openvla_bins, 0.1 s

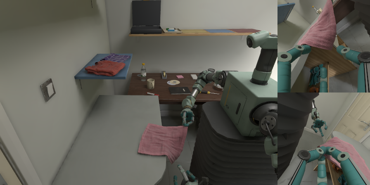R 322 219 1074, -28 54 -80, -96 -12 25, 0, tips 0 0 145, 2 9 149, -11 0 148. L 228 430 855, -19 -33 93, 96 13 24, 66, tips 0 41 147, 35 -20 147, -35 -21 147. Base. Camera 1543, -2 -88 -48

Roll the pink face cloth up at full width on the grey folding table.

128 128 128 128 128 128 52 128 128 128 128 128 128 128 128 128 127 129 132 128 125 140 119 128 128 128 128 128 128 128 128 128 128 128 128
